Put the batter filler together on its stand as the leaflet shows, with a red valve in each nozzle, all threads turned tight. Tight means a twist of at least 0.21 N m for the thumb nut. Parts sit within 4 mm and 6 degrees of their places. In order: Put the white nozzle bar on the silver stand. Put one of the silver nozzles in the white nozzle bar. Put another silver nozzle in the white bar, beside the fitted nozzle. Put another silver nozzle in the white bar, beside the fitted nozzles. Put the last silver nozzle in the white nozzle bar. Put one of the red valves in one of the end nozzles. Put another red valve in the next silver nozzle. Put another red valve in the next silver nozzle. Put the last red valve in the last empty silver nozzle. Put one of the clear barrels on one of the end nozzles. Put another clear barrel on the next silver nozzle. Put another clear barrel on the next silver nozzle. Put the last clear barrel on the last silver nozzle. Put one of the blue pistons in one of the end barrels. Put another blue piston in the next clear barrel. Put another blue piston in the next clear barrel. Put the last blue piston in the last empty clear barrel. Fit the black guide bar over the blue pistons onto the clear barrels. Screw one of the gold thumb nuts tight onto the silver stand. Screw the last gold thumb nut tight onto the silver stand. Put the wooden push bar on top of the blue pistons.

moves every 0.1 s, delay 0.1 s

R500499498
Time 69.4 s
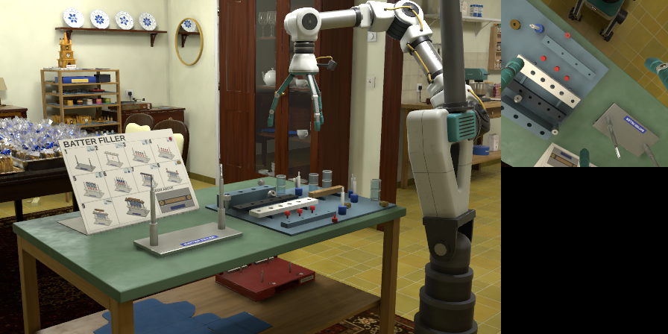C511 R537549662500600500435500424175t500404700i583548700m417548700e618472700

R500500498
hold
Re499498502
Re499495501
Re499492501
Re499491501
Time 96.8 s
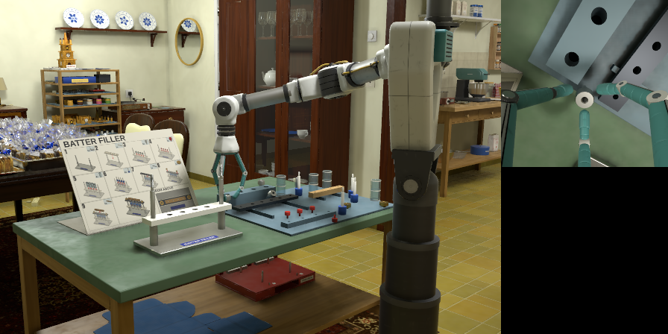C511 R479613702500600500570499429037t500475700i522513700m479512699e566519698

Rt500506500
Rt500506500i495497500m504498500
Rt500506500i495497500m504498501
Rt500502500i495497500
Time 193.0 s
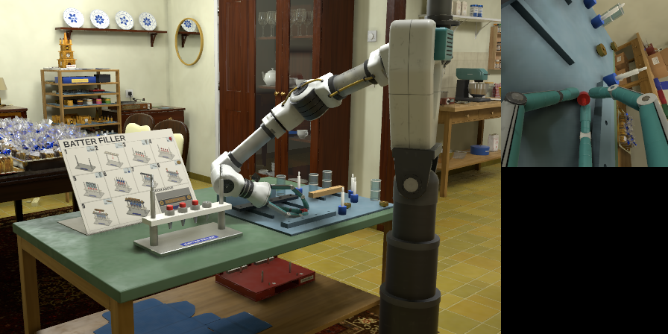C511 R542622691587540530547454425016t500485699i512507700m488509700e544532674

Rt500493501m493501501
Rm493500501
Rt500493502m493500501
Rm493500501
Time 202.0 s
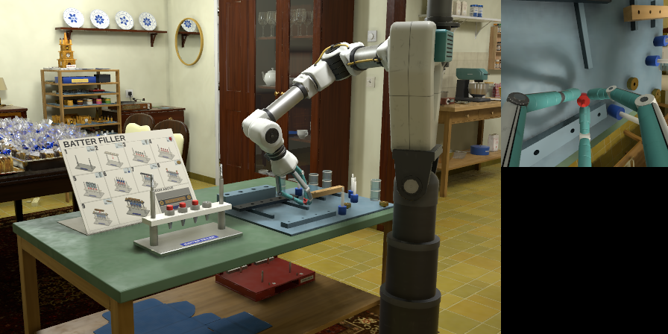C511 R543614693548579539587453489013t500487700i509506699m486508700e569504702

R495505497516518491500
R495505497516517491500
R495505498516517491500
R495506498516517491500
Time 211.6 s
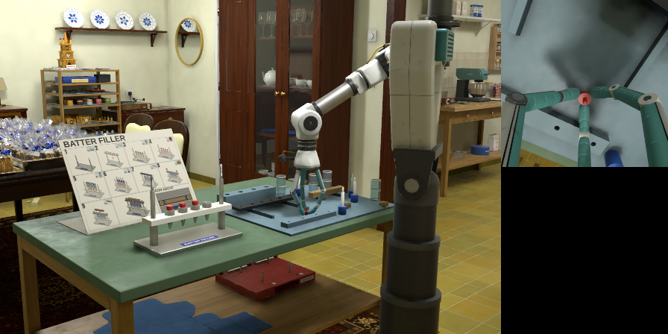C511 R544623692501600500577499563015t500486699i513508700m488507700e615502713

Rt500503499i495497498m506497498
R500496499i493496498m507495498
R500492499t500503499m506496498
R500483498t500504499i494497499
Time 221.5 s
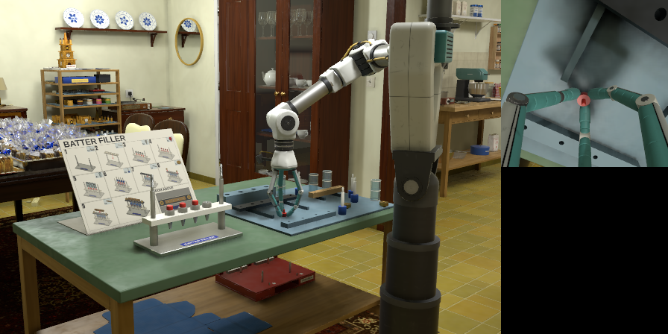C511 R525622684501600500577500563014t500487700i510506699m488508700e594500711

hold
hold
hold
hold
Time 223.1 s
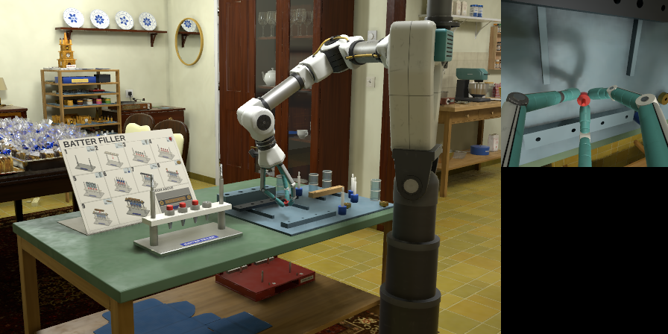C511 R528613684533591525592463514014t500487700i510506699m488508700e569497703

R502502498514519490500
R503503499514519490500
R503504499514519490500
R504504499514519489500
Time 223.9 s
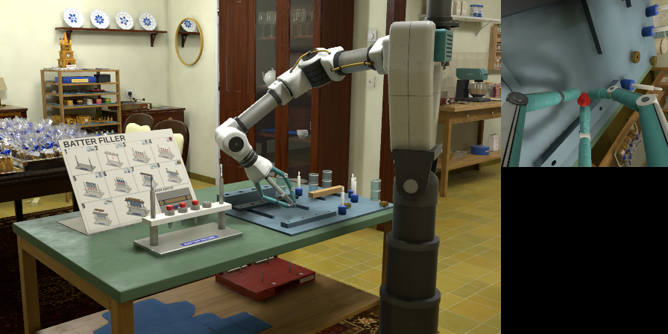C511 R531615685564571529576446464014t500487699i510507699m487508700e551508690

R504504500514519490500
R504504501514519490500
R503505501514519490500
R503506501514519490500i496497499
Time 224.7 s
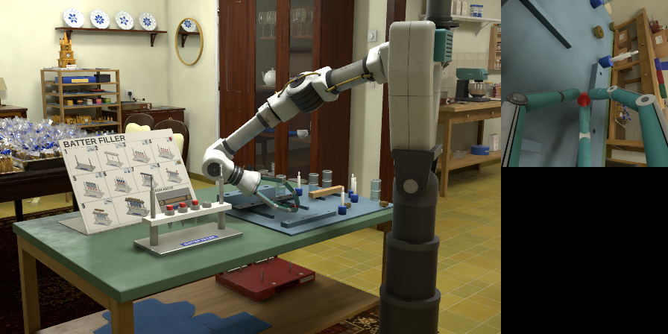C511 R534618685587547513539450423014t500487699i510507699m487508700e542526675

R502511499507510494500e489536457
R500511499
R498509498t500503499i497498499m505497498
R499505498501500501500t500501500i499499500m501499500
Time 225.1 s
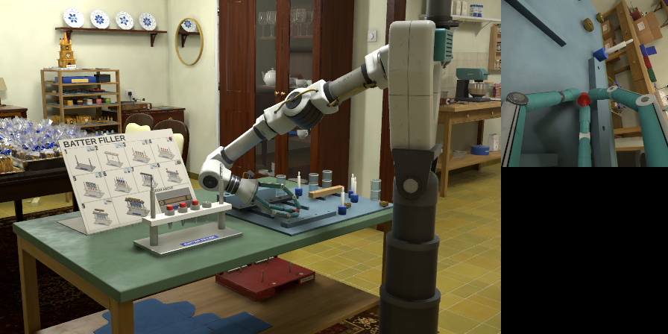C511 R535621685591540506526453415014t500487699i510507699m487508700e538537663

Rt500499500i501500500m499500500
Rt500499500i501501500m498501500
Rt500498500i501501500
R502499498t500497500i502502500m496501500
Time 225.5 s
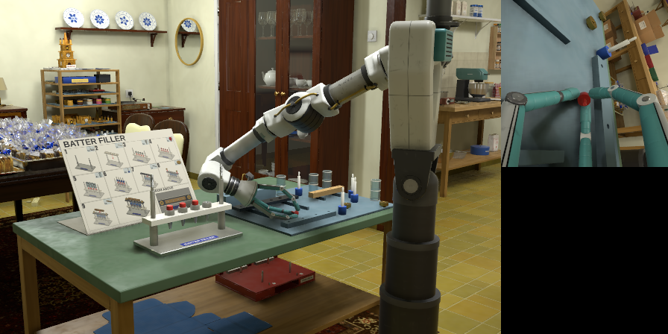C511 R534622685591541507527454415016t500486699i512507700m487509700e538540660

Rt500495500i503502500m494501500
Rt500495500
Rt500495501m493501501
Rt500495501m493501502
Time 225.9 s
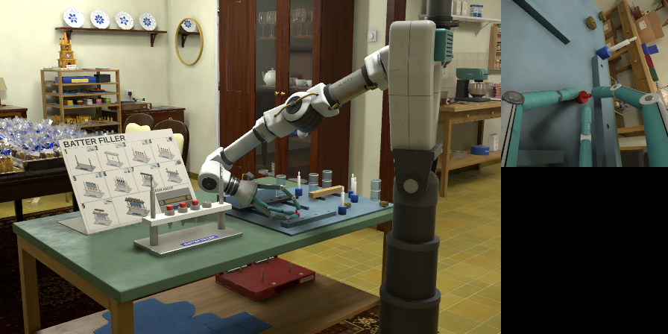C511 R534622685591541507527454415021t500484699i514509700m486510699e538540660

Rt500495501m492501502
Rt500495501
Rt500495501m492500501
Rt500495501m491500501
hold
Rt500495501m491500501
Rm490500502
R502499498
R502494499m490499502
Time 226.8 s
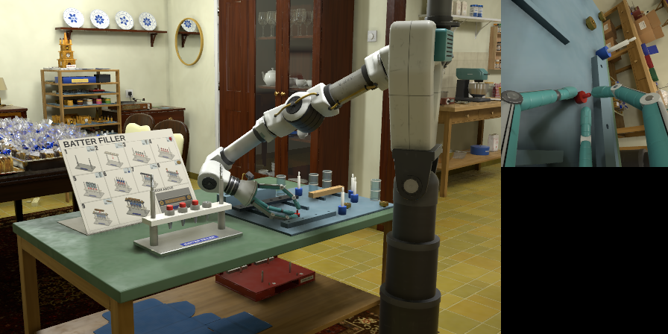C511 R534622685591541507527454415024t500482699i515509700m484511699e538540660

R502490499500499500500m490499502
R502487498496494503500t500497501
R502486497492489506500t500502500e504458536
R502486496489485509500t500504500m499500501e509453541
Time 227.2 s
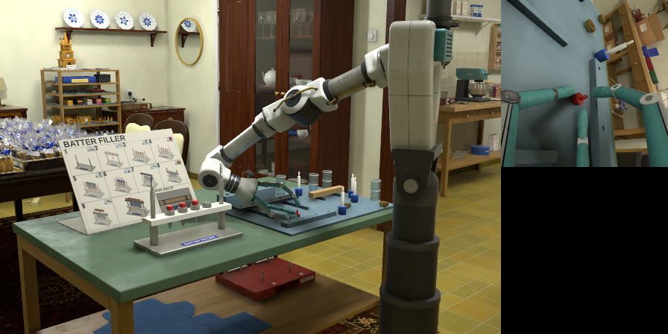C511 R534620685590542509530453417031t500477700i515509700m475510701e538535663

R502486496488483511500i501500500m507500499e512457540
R502487496487481511500m508499499e514458535
R503487496487481511500i501500500m507499499
R504488496487481510500m503499499e519466530
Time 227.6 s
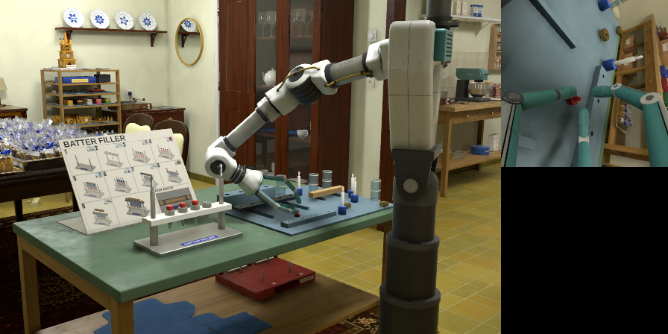C511 R534617685583553519550447432026t500481700i515509700m481510700e541520676

R504489496487482510500e523475530
R503490497486482510500e524477528
R504490497486481510500t500499500i501500500
R503490498487481511500
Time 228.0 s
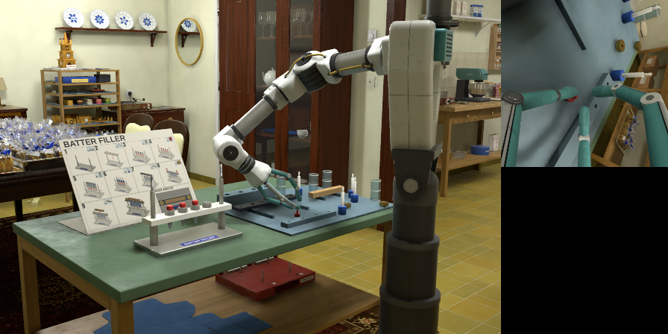C511 R535615685571565526568445452024t500481700i516509700m483509700e547510686

R505491497487481511500e530481527
R505491498487482510500e534487527
R505491498487481510500e537489527
R505491499487481510500e537487525
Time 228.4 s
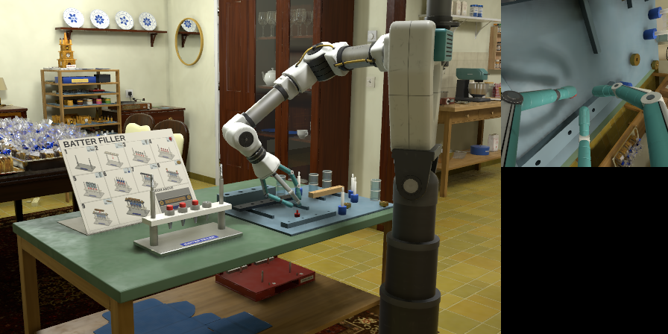C511 R535613685557577530582448475025t500481700i516509700m483509700e555503694

R504491499487481510500i501501500
R504491499487481510500
R505491499487481510500
R505491499487481510500
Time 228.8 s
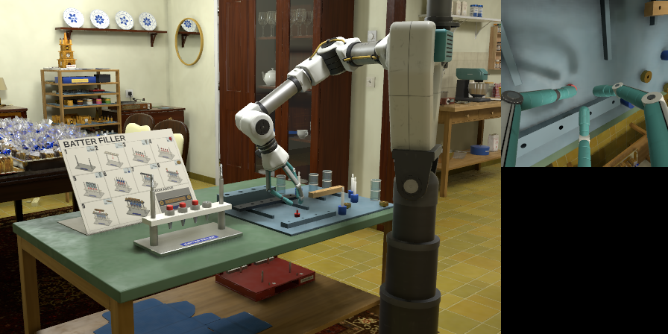C511 R535611685542586528590456500026t500481700i517510700m483509700e567499701

R505491499487481511500
R505491500487482511500
R505492500487482510500t500499500m499501500
R505493500487481510500
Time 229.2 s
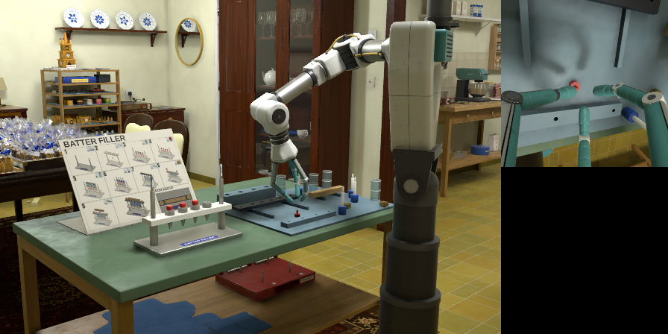C511 R536610685526594522592469525026t500481700i517510700m483509700e580495707

R504495500487481510500
R504497500487481511500
R504500501487481511500
R504503502487481511500
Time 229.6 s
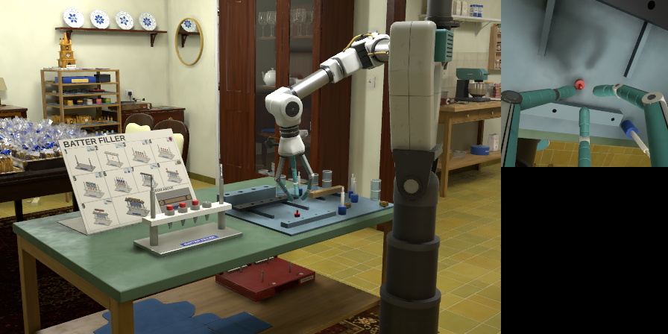C511 R536609685512599512587484547028t500480700i517510700m482510700e595495711

R503507501488483509500
R502514501491488507500e525506502
R501519500
R500516499
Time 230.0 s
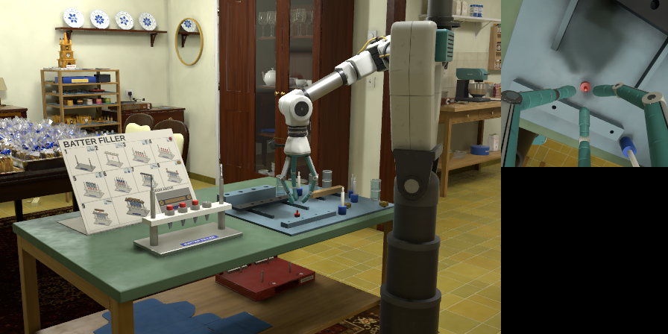C511 R536612685501600501578498562028t500480700i517510700m482510700e607497713

hold
hold
hold
hold
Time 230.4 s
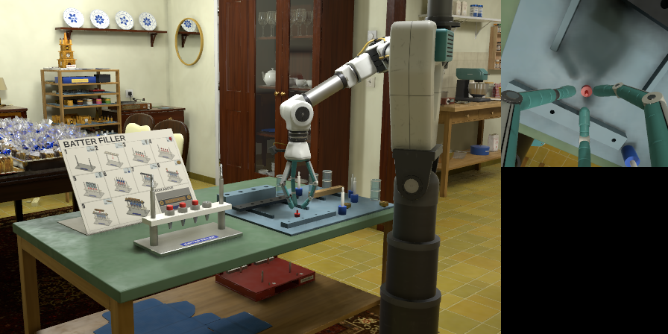C511 R536615685500600500577500563028t500480700i517510700m482510700e607498713

R501504499
R501510499
R501514499
R500515499
R500515499
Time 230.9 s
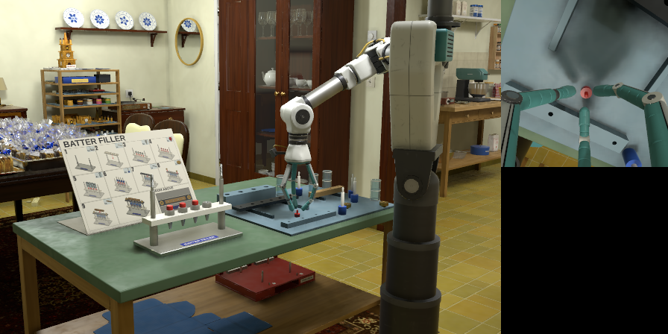C511 R536618685500600500578500563028t500480700i517510700m482510700e606499713

R500514499
R500510499
hold
hold
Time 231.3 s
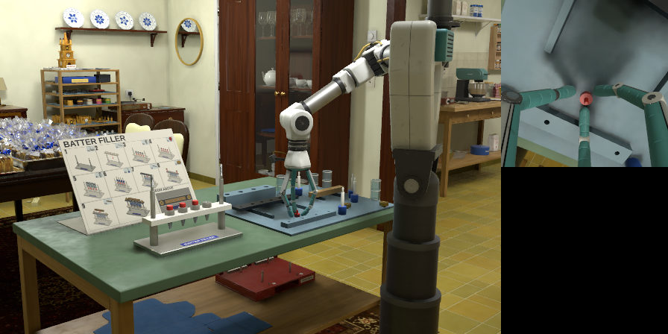C511 R536623685500600500577500563028t500480700i517510700m482510700e604500712

Rt500504500i497498500m503498500
Rt500506500i495497500m505497500
Rt500506500
Rt500506500i495497500m505497500
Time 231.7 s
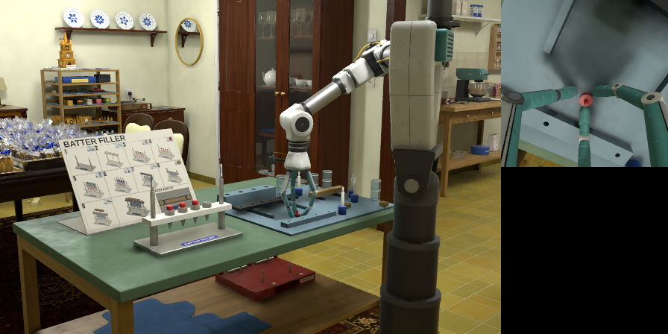C511 R536623685500600500577500563022t500483700i515509700m485509700e604501712

Rt500506500i495497500m505497500
Rt500506500i499500500m501500500
Rt500503498i495497498m505498498
Rt500504498i494496497m507496497
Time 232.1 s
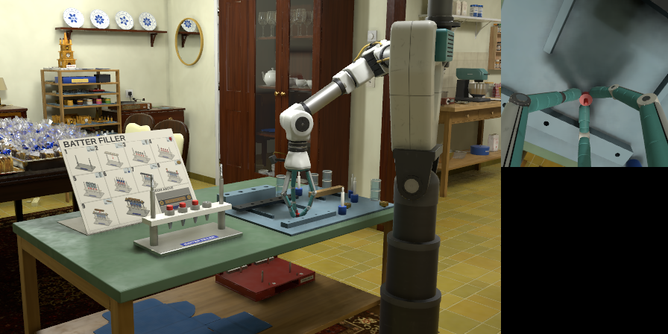C511 R536623685500600500577500563014t500489700i513507700m487507700e604501712

Rt500503498i493496497
R501496498i494497498m506496498
R501492498m506497498
R500483498
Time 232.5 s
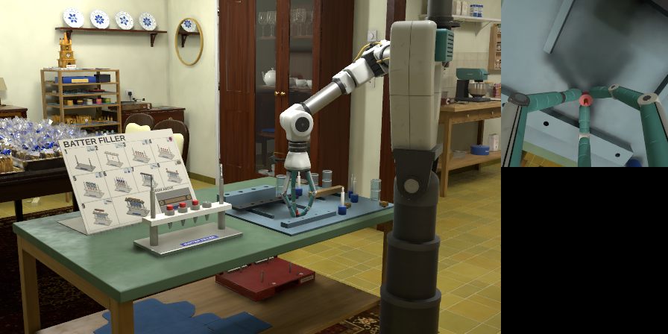C511 R536623685500600500577500563014t500489699i512507699m487507699e604501712

R500476499
R500478499
hold
hold
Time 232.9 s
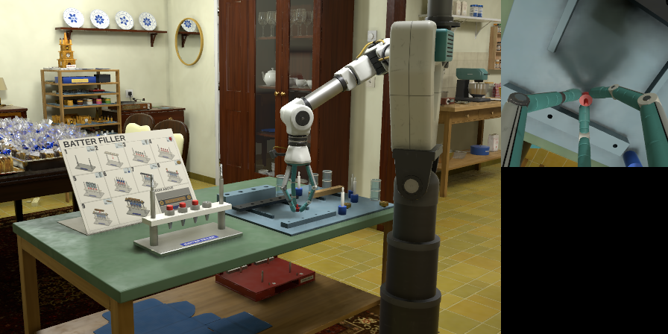C511 R536618685500600500578500563014t500489699i512507699m487507699e607499713

hold
hold
R501495500495499504500
R502491501490498510500
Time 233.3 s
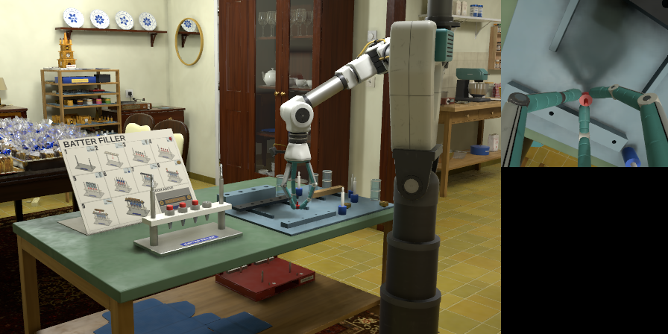C511 R536616685500600500577500563014t500489699i512507699m487507699e607498713

R502490502486497514500
R501491503484497517500i493498498
R499495503483497518500
R497498503483497518500
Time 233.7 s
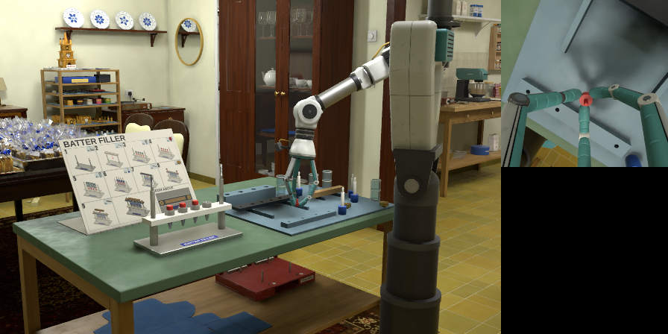C511 R535614684486598485574520564014t500489699i512507699m487507699e619500713

R497500503483497519500
R496502504483497519500
R495504505483497519500
R494505505483497518500
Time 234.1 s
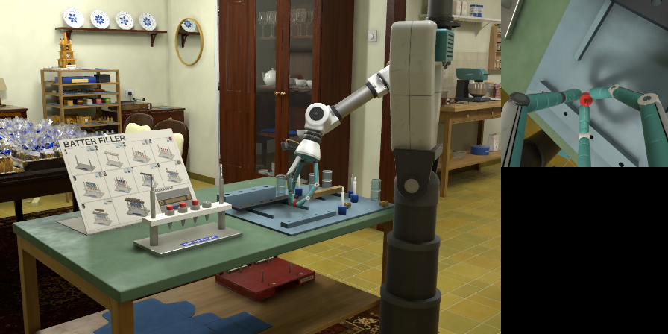C511 R533614684469589466565546560014t500489699i512507699m487507699e631503711

R494506505484498518500
R494507505484498519500
R494507504484498519500
R494508504483497519500
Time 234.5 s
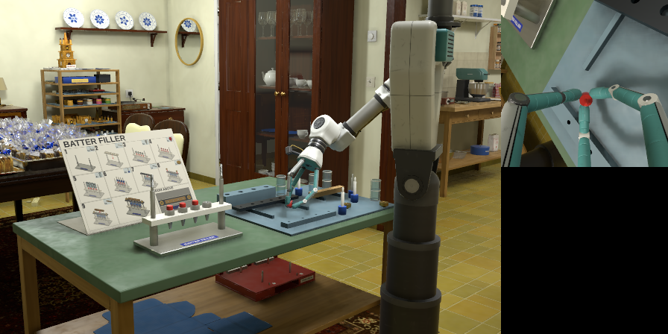C511 R530615684455574449553567552014t500489699i512508699m487507699e634507710

R494509503483497519500e484524499
R494510502483498519500
R496514502485499517500
R498517501488499514500
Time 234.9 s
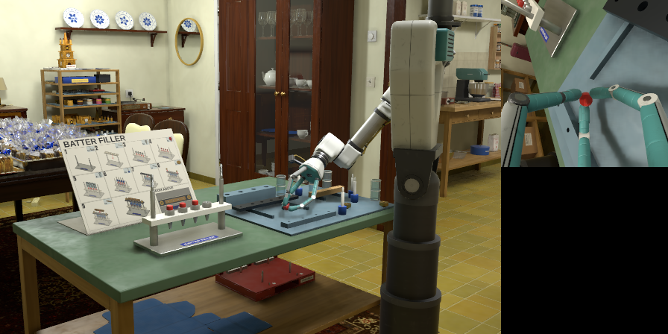C511 R528617685445553435536585539014t500489699i512508699m487507699e630514709

R499516500493499510500
R500513499t500502500i495498499m505498499
R500508498t500501500i498499500m502499500
Rt500499500i501500500m499500500
